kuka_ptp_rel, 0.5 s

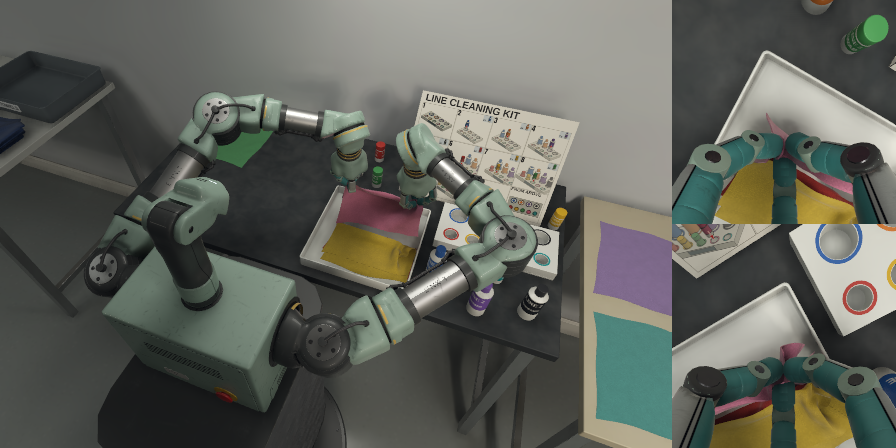R joints 109 47 -95 103 -126 109 -10, 544 -272 138, 27 -7 -96, -84 -51 -20, 3, tips 0 -10 145, 8 4 144, -8 4 145. L joints 117 -5 -108 74 -103 94 16, 546 -87 138, 28 7 -96, 83 -52 20, 3, tips 0 10 146, 8 -5 145, -8 -4 145. Torso joints 241. Base. Camera -248 -341 946, 61 22 -76, 35 -94 0

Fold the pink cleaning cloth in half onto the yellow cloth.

R: PTP_REL {A1 -2.62, A2 4.61, A3 0.61, A4 11.61, A5 -3.53, A6 -1.48, A7 8.09}
R: GRIP(0.0)
L: PTP_REL {A1 -0.51, A2 1.27, A3 0.20, A4 11.99, A5 -4.50, A6 -2.89, A7 12.59}
L: GRIP(0.0)
